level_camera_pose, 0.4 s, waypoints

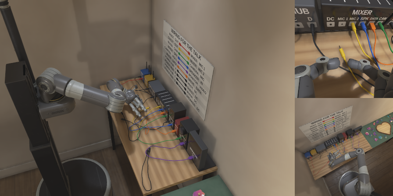R -49 1335 1525, 73 68 0, 12 -13 -98, 15, tips 0 -21 158, 30 125 157, 0 18 160, -30 125 157. Base. Camera 1382, -1 64 77, 100 1 0
R488834631573568500512487402015t500500500i500500500m500500500r500500500 B500500500

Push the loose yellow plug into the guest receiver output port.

R493839631573568503516487402016
